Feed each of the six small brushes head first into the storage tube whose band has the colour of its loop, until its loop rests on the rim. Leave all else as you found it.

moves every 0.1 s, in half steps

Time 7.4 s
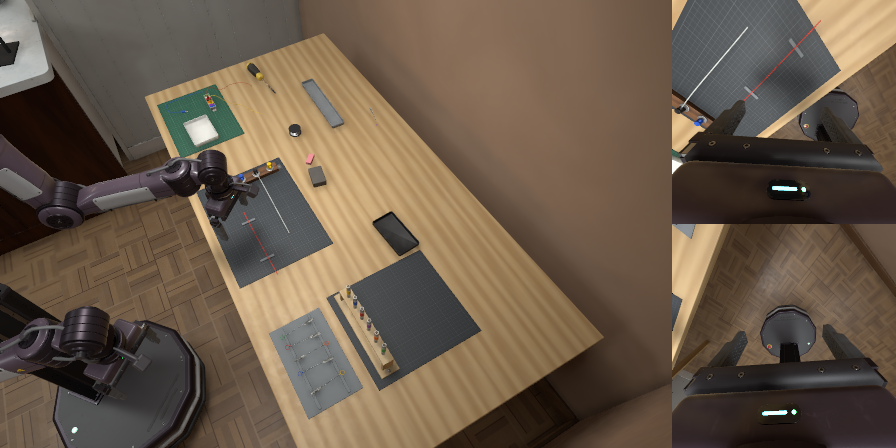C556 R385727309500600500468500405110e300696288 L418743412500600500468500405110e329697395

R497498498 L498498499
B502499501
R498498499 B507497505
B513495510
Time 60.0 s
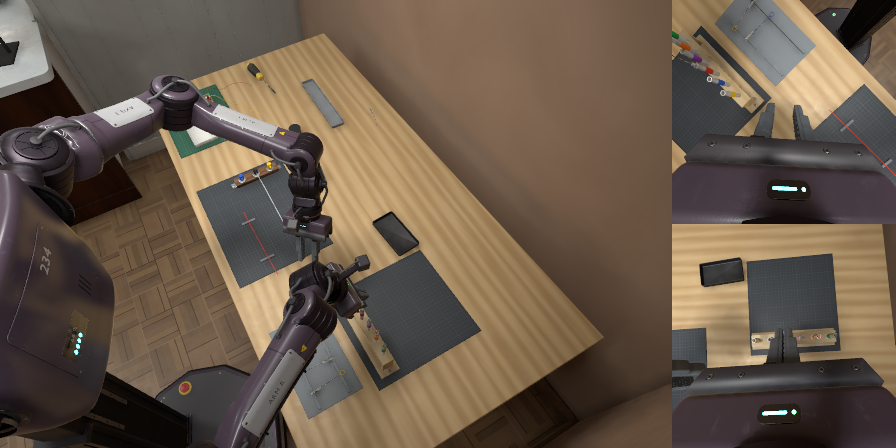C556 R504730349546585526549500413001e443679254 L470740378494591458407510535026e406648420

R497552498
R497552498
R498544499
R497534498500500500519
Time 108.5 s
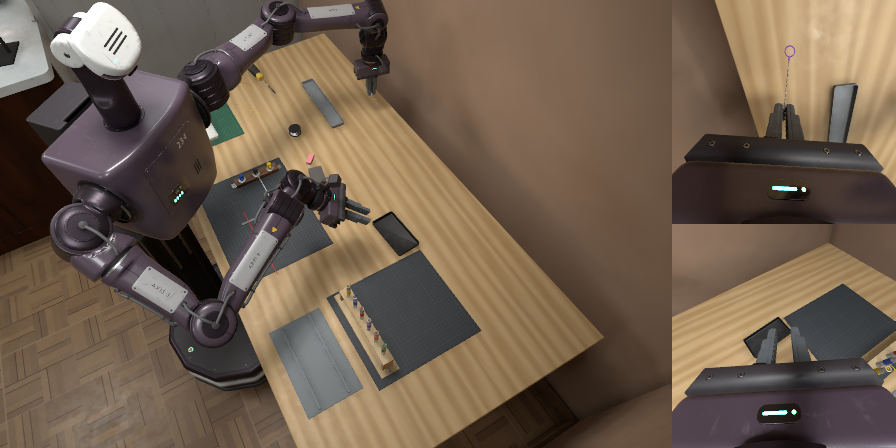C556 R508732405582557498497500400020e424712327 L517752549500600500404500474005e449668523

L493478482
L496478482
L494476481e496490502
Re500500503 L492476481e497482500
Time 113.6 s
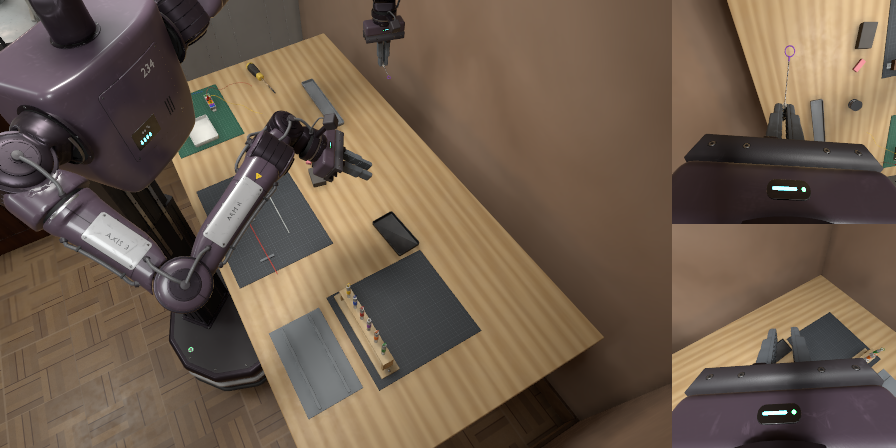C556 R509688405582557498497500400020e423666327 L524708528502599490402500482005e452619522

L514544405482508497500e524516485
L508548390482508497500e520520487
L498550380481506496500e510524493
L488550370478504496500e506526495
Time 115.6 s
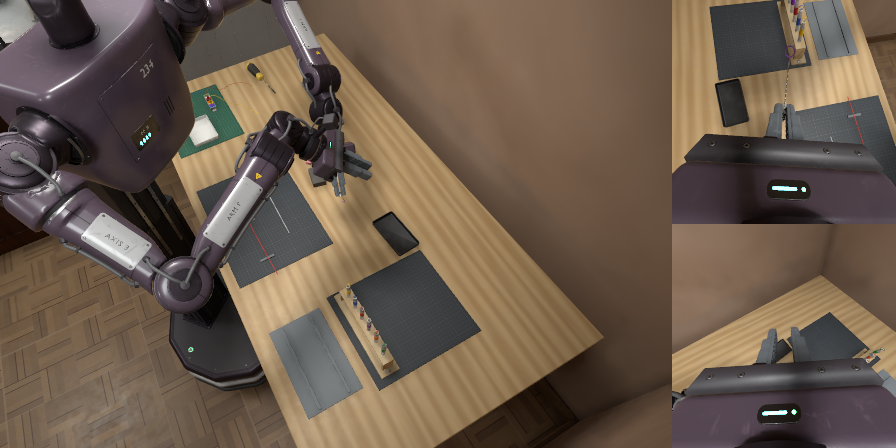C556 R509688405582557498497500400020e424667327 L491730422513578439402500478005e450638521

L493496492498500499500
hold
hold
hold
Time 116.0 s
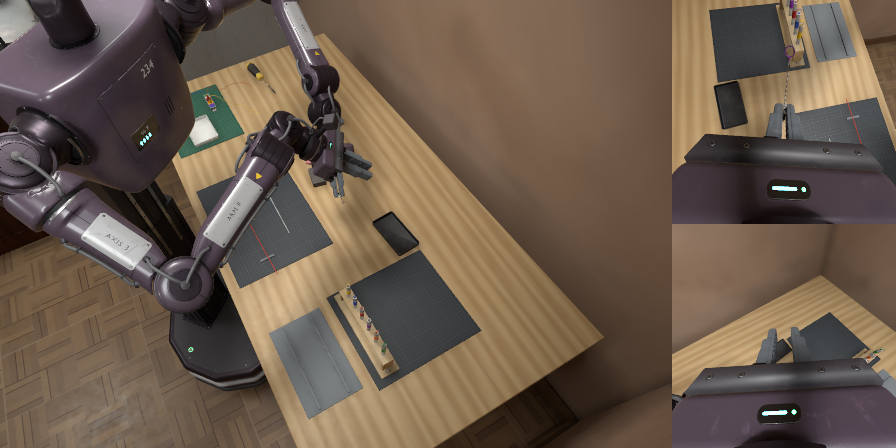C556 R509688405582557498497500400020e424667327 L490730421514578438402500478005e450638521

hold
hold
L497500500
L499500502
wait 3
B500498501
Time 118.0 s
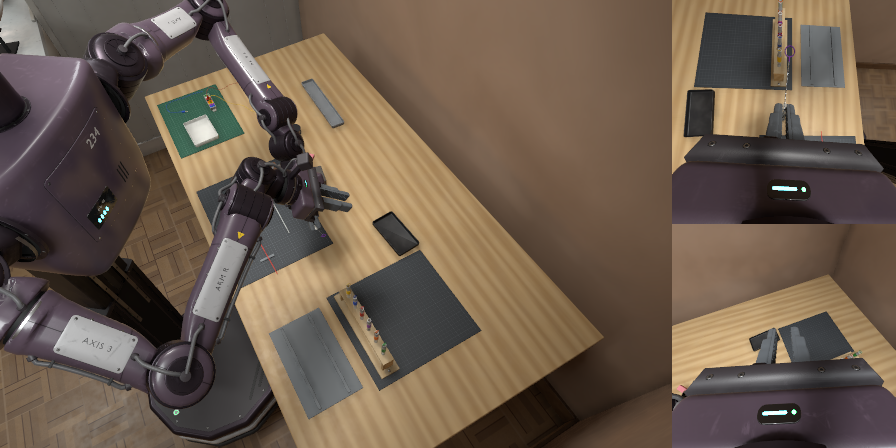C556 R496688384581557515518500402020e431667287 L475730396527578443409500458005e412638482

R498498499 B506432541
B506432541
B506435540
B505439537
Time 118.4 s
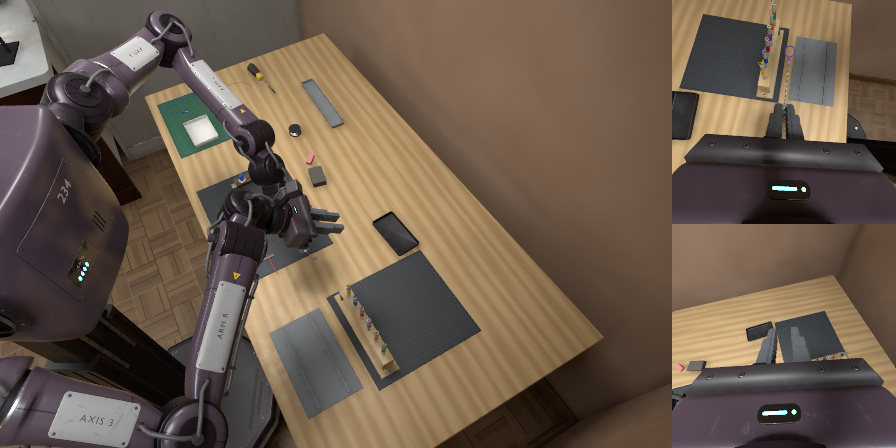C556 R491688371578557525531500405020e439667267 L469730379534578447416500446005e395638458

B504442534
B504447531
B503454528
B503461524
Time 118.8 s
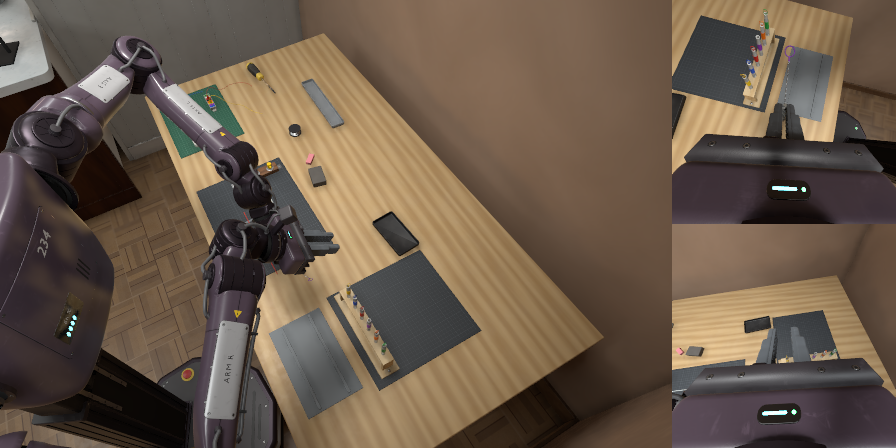C556 R488688358575557534541500409020e446667251 L465730364539578451422500437005e385638437

B502468519
B502477514
B501485510
hold
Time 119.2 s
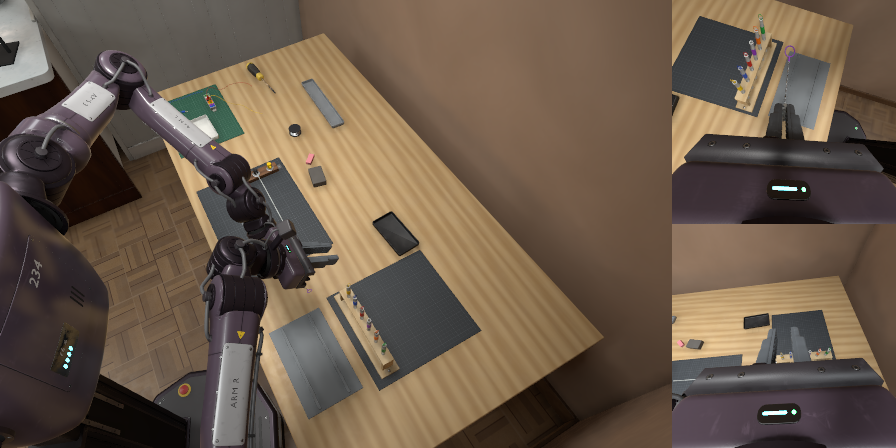C556 R488688353573557538546500411020e451667244 L464730358542578453425500434005e380638427

hold
hold
hold
hold
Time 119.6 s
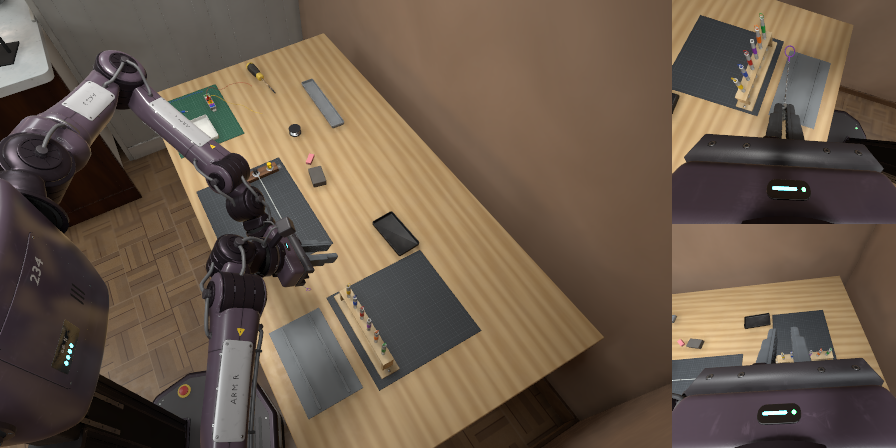C556 R487688354573557538546500411020e451667244 L464730359542577453425500434005e380637427

hold
hold
hold
hold
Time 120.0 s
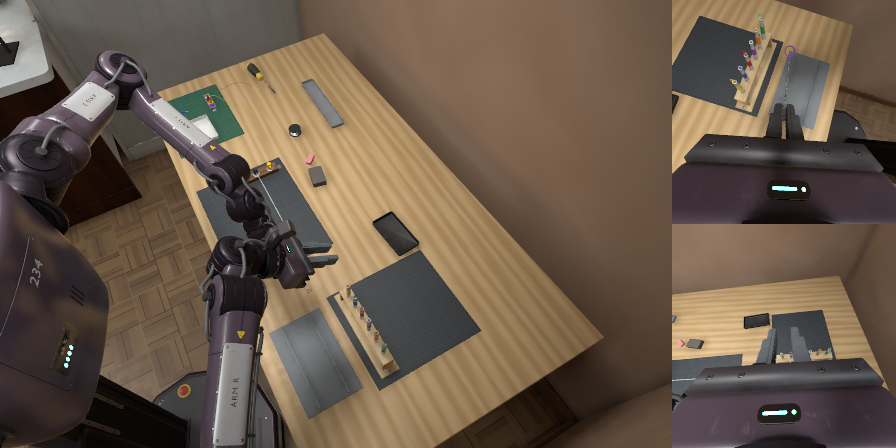C556 R488688353573557538546500411020e451667244 L464730358542578453425500434005e380638427

R498498499505500506500 L502500494500504500500
R498498496510498513500 L508502486500510500500
R499500494518496519500 L519504474500516500500
R499500494523496525500 L530506467500522500500
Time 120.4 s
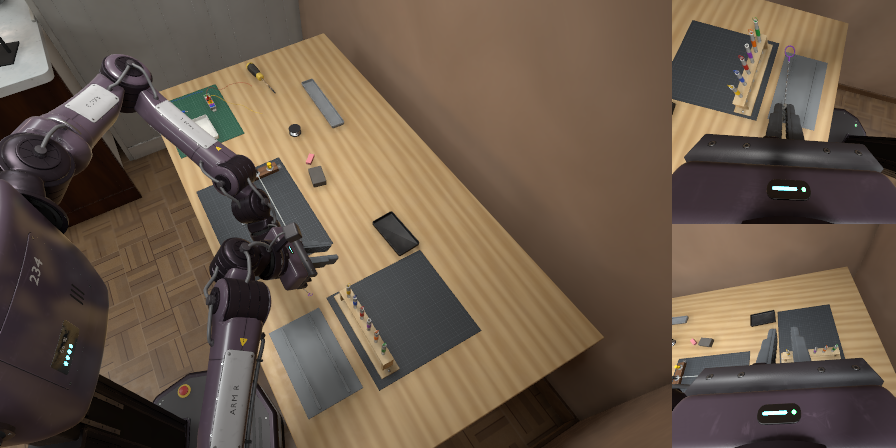C556 R488688353567560543546511412020e447672242 L466731355538577450421500439005e384640426

R498506489525496527500 L536508459501524498500
R498516483525496527500 L538508456503522500500
R497530470525496527500e457536467 L537506458502522501500
R495544456525496527500 L532504464500520500500
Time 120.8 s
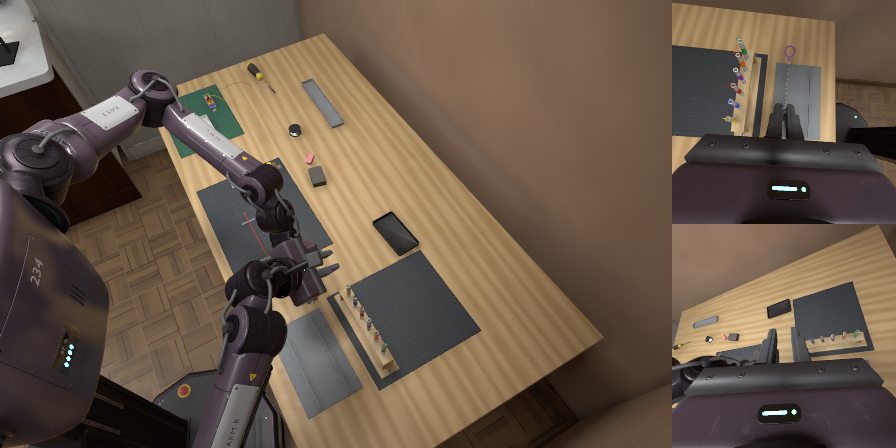C556 R488691351554563555544534417020e436682237 L474733348530578445412500452005e396646421

R497556445523496525500 L521504476500514500500
R496564439522496527500 L510500483500508500500
R494566438524496528500 L502498491500504500500
R496566439525496527500
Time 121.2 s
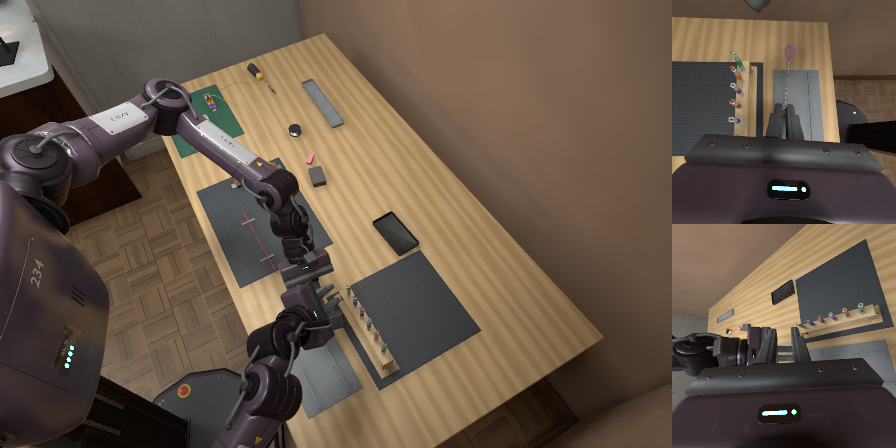C556 R487705337538561570536560428020e425687224 L478734343524578442408500461005e402648419

R498562443523496525500
R496550452522496524500
R498534466517496518500
R498520479512498511500 L500500497
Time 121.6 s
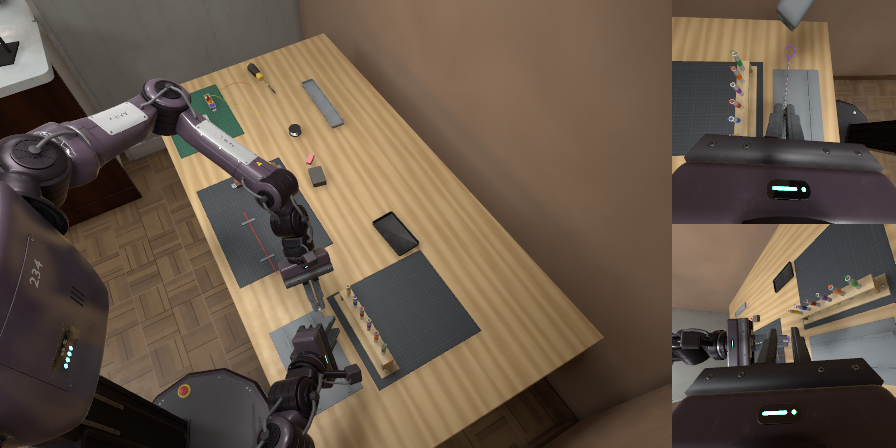C556 R487716327526555579527575439020e418688216 L478734343524578442408500461005e402648419

R497508490
R498502496
hold
hold
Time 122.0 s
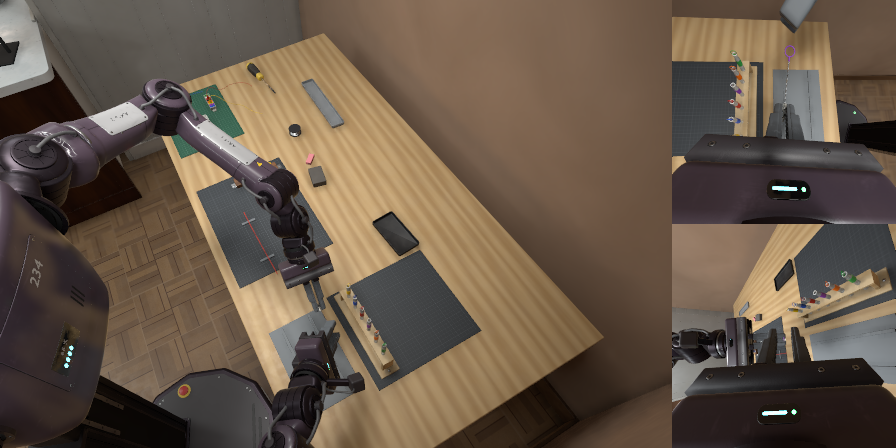C556 R487718326524553581524578442020e417688216 L478734343524578442408500461005e402648418

hold
R496504505
R494510511502498501500
R491514516503498502500
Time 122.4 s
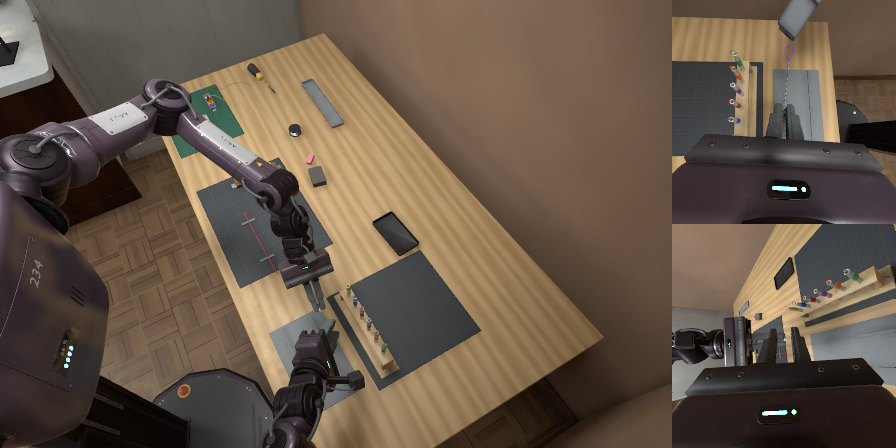C556 R487720327523553581524578442020e417689217 L478734343524578442408500461005e402648418

R490514517503500502481
R492512511
R494506505
R496502502
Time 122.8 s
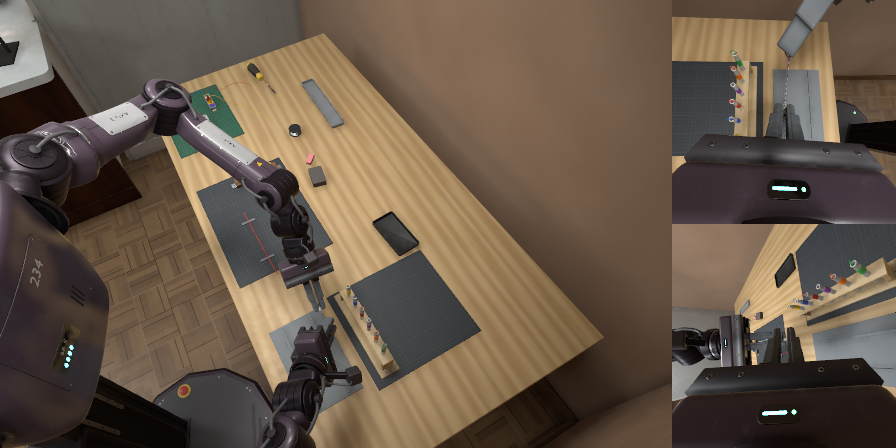C556 R485722330523552582523579443002e417690219 L478734343524578442408500461005e402648418

hold
hold
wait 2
L498496499501502498521
hold
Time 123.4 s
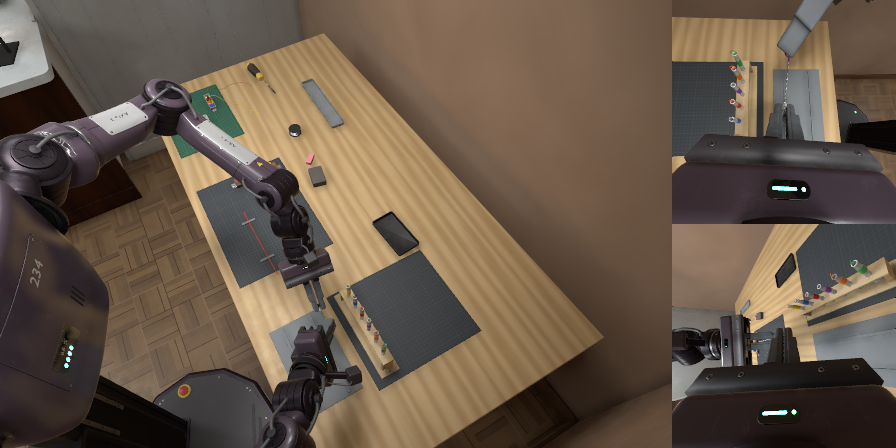C556 R485722330523552582523579444001e417690219 L478734343524578442408500462005e402648418

L497496498500500500500
hold
hold
hold
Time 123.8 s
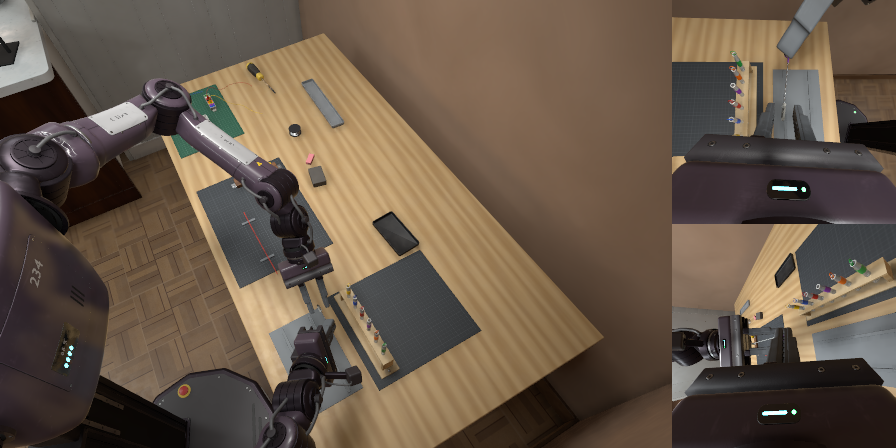C556 R485723330523552582523579443001e417690219 L478734343524578442408500462026e402648419

L498500499
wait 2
L498498499
L496496502
L493494510
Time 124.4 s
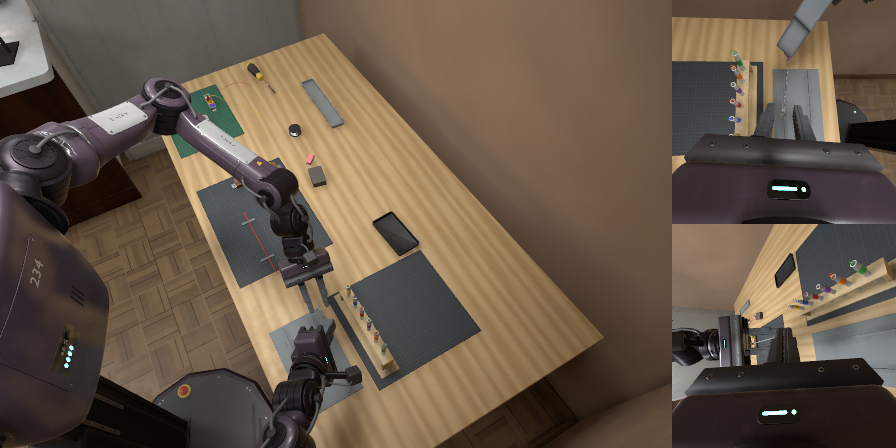C556 R485722330523552582523579443001e417690219 L478733344524578442408500462026e402648419

R504498498497500498500 L486498532
R517500500491500496500 L476506562
R542502501480500493500 L469514577
R569504502471498488500e570472533 L469522577
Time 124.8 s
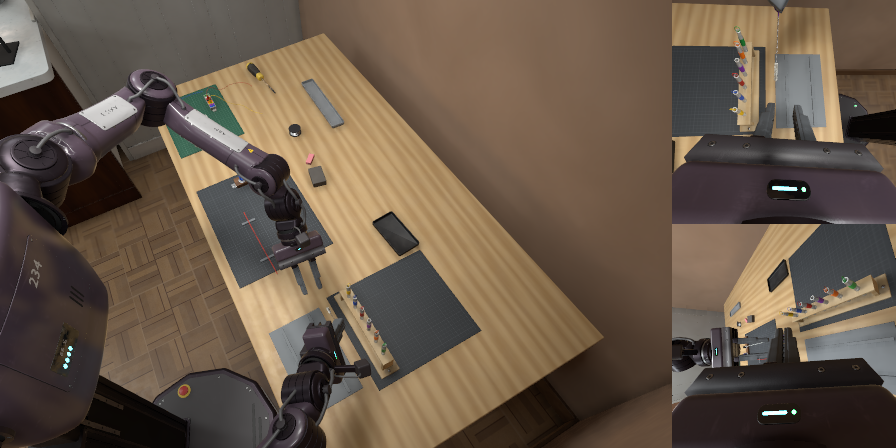C556 R490723330525558578526574437001e421688221 L474735355524578442408500461026e395645422

R585506504468498486500e580464543 L475526563
R590506500468500486500 L481526546
R574504498474500488500 L487520528
R548500496482500491500 L491512516
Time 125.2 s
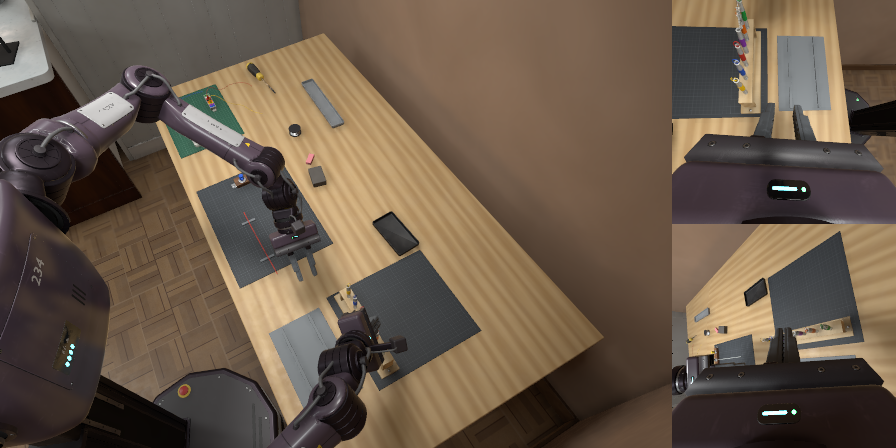C556 R510725332531572562533553422001e436681230 L470741367524578442408500462026e391644424

R521498496491500496500 L492504507
R505496496497502498500
R500498497 L496498499
R498500499500500500500
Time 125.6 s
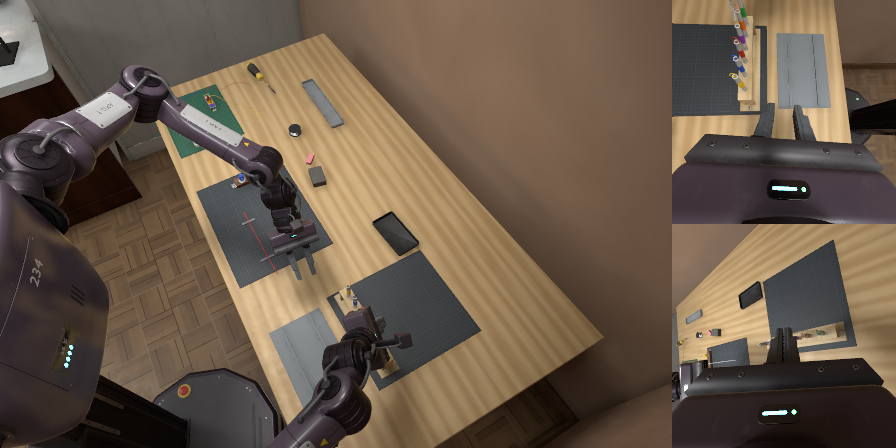C556 R512724331532573560534550420001e439679232 L469741368524578442408500462026e390644424

hold
hold
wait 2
R498498496
hold
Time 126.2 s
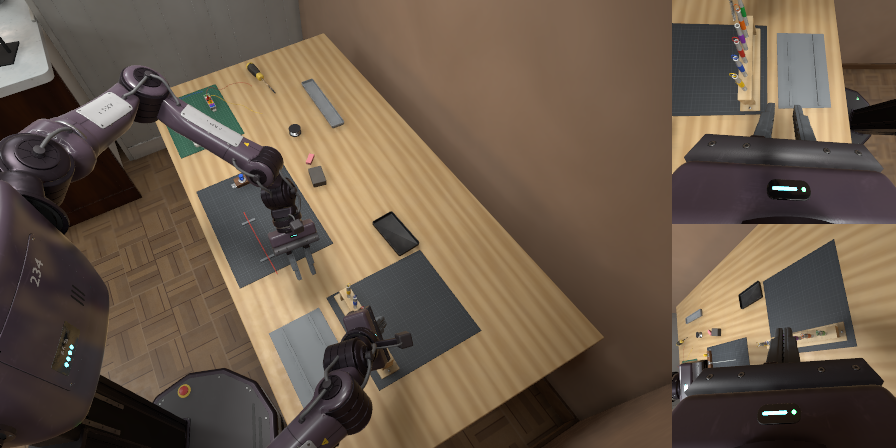C556 R512725331532573560534550420001e439679233 L469741368524578442408500462026e391644424

hold
hold
R498506496
R498512496498500499500
R498514496
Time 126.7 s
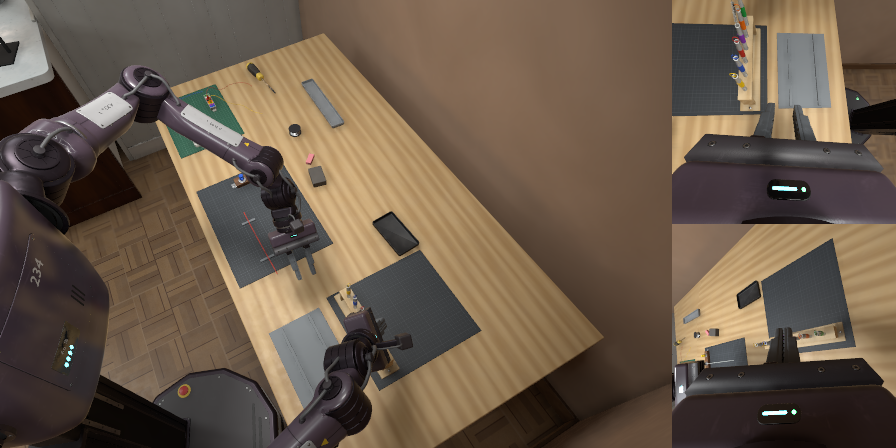C556 R512727331532574559534550420001e439679233 L469741368524578442408500462026e391644424

R498510496
R498506496
R498502496498500499500
R495496504486500495500
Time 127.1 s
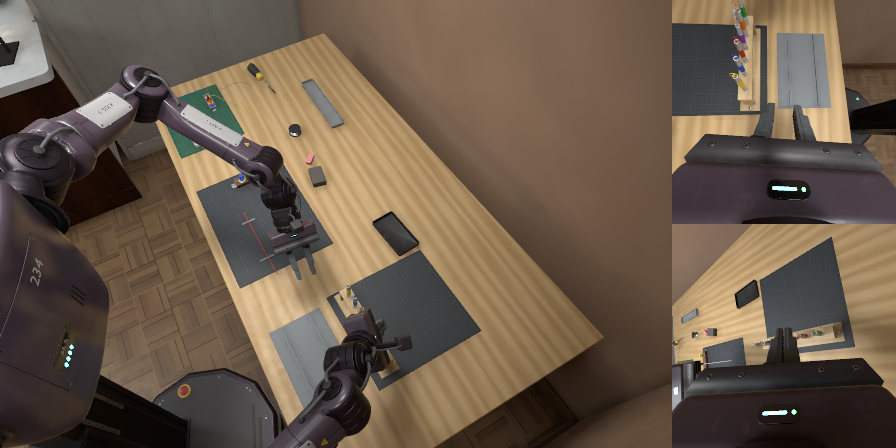C556 R512728331533574558534548419001e438680233 L469741368524578442408500462026e391644424

R490492513476500489500
R488490519470500487500
R489492522468500486500
R487494523468500486500
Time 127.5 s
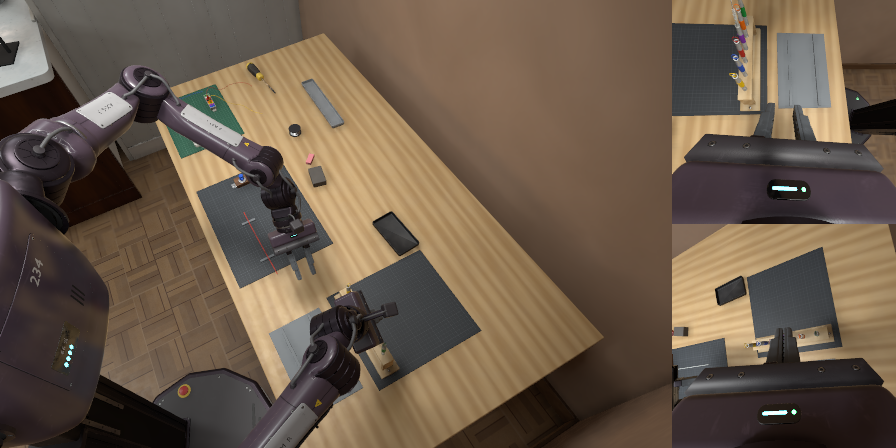C556 R510726336541582540538525411001e442677239 L469741368524578442408500462026e391644424

R489496522468500486500
R489500522470500487500
R487500520471500488500
R490498513483500492500
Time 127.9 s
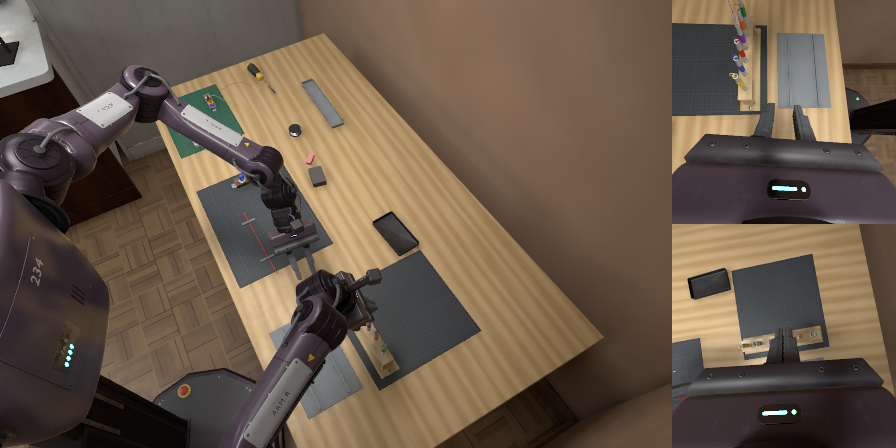C556 R508727341548585521539501408001e445674249 L469741368524578442408500462026e391644424

R495496504495500496500
hold
hold
R498508496
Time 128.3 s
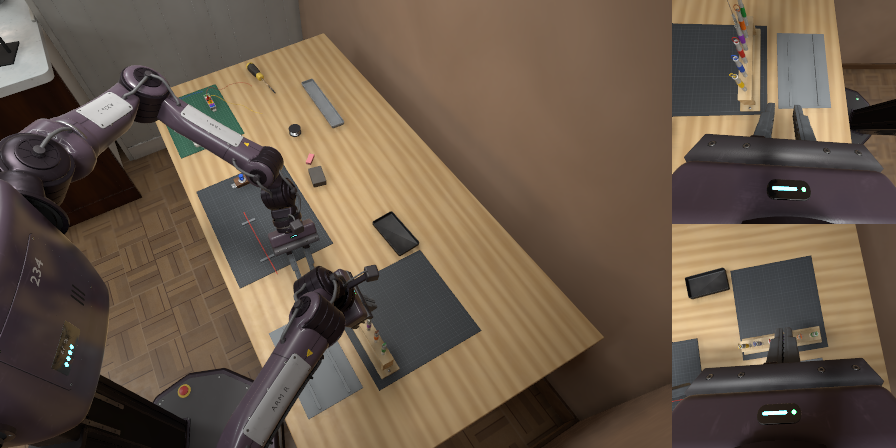C556 R508727341549585521539500408001e445673251 L469741368524578442408500462026e391644424

R498518499
R498534499
R498546499e504494508 L498500499
R497552498e503494510
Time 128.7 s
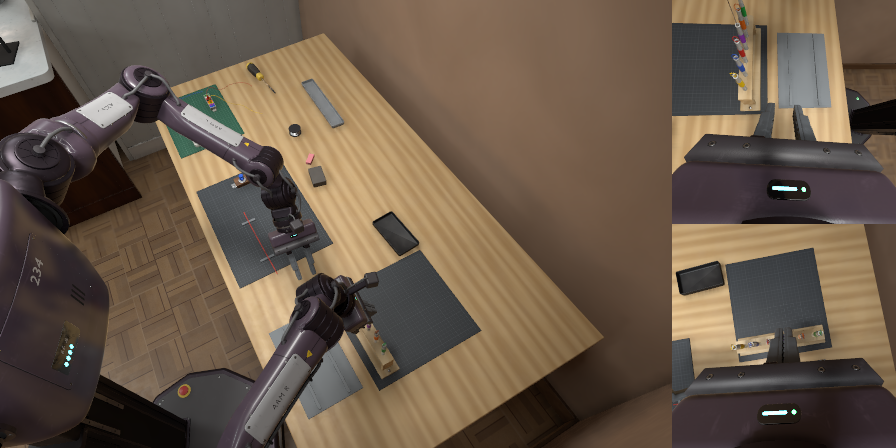C556 R508736342549585520539500408001e445673251 L469741368524578442408500462026e391644424

R497550498
R495544496
R497536498500500500519
R497524498
